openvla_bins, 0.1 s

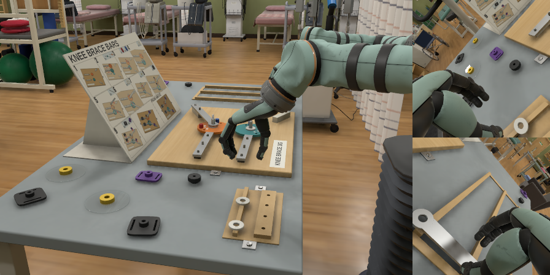R 279 -190 1495, 1 93 37, -98 -7 20, 34, tips 13 16 105, 18 62 105, 4 62 106. L 76 29 763, 1 93 37, 97 8 -21, 38, tips 13 -14 105, 21 -64 105, 6 -65 106. Base. Camera 432, -1 -93 -37

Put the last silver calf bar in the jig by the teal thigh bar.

128 131 129 128 128 128 108 128 128 128 128 128 128 128 128 128 128 128 128 128 128 128 121 128 128 128 128 128 128 128 128 128 128 128 128
